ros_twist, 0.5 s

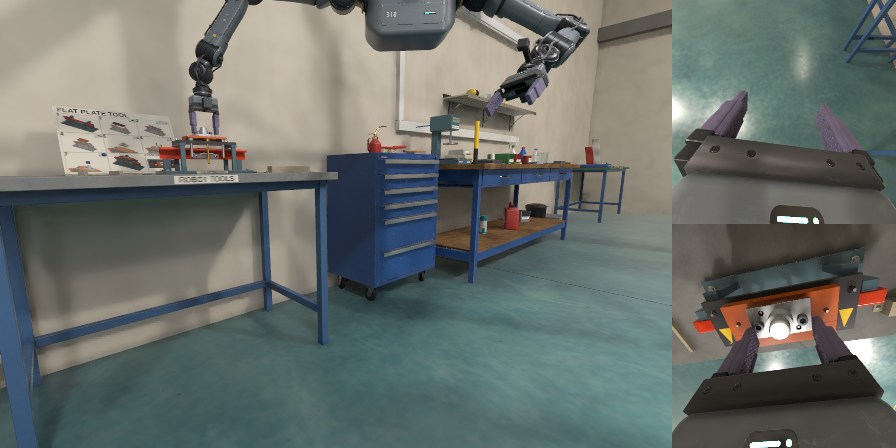R 92 -776 1023, 0 0 -100, -71 70 0, 73. L 479 187 1028, 53 -58 -62, -80 -59 -12, 94. Base. Camera 1380 -194 869, -99 -6 -16, -6 100 -1

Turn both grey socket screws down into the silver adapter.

right_twist: {linear: {x: -0.010, y: -0.045, z: 0.000}, angular: {x: 0.00, y: 0.00, z: 0.00}}
right_gripper: {position: 0.073}
left_twist: {linear: {x: 0.000, y: 0.000, z: 0.000}, angular: {x: 0.00, y: 0.00, z: 0.00}}
left_gripper: {position: 0.094}
cmd_vel: {linear: {x: 0.000, y: 0.000}, angular: {z: 0.000}}
